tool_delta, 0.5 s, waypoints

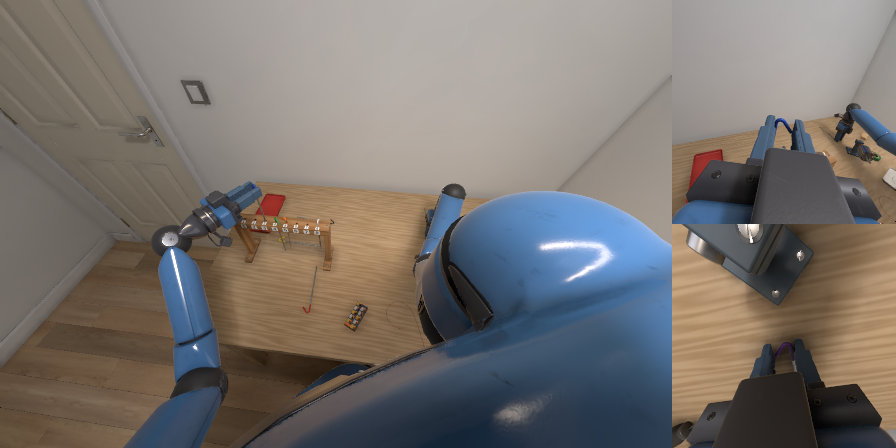R 403 746 573, 0 100 0, -99 0 15, 31. L -229 413 469, 62 0 78, 78 0 -62, 26. Base. Head -33 50. Camera 1538, 0 76 64, 100 0 0

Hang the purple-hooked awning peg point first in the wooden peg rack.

R500499501500500500469 L400498500500500500474 B500500500
